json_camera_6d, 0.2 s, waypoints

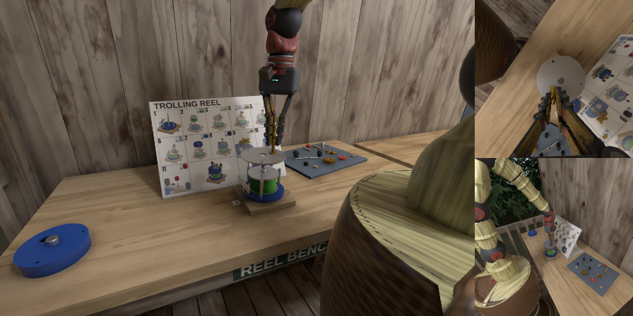R 102 -55 605, -1 93 36, -87 -19 46, 8. Camera 361, -1 -93 -38
{"arm": {"position": [0.102, -0.055, 0.605], "rotation": [-0.499, 0.303, -0.812, -0.867, -0.188, 0.462], "gripper": 0.008}}

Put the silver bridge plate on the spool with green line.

{"arm": {"position": [0.104, -0.054, 0.604], "rotation": [-0.499, 0.301, -0.813, -0.867, -0.186, 0.463], "gripper": 0.000}}
